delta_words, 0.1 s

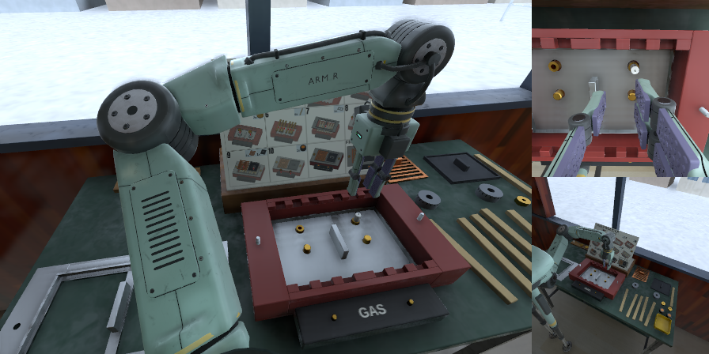R 197 323 349, 0 100 0, 98 0 17, 30. Base. Camera 478, 0 65 76, 100 0 0

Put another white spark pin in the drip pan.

R left 1 up 1 tipaway 0 B488529502
